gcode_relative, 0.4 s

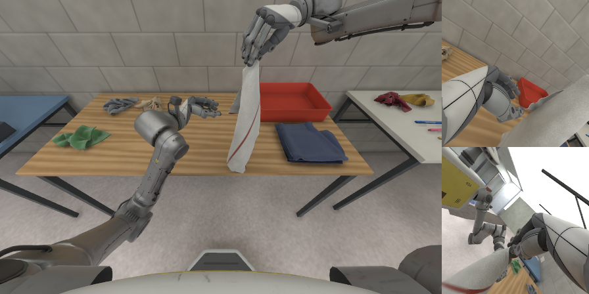R 576 -82 477, -12 54 -83, -48 70 52, 0, tips 18 47 134, 26 54 136, 9 54 136, -11 51 132. L 590 19 308, 28 -90 -34, -95 -30 0, 27, tips 15 -29 134, 25 -73 135, 6 -72 135, -12 -73 132. Base. Head 0 49. Camera 134 -1 622, 66 0 -75, 0 -100 0

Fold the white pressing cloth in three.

T1 G91 G1 X0.0 Y-0.4 Z0.0
T2 G91 G1 X4.8 Y-22.0 Z0.6 A0.0 B0.1 C3.3 S27.4
